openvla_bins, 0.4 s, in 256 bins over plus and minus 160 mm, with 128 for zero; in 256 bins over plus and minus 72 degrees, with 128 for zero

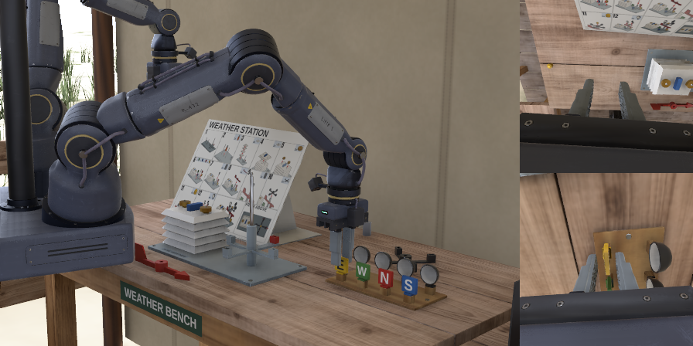R 170 177 1604, -1 98 19, 73 -12 67, 24. L -247 -169 2016, 0 98 19, 64 15 -76, 34. Base. Camera 533, 0 -98 -19

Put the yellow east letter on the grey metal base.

128 134 129 128 128 128 56 128 128 128 128 128 128 78 128 128 128
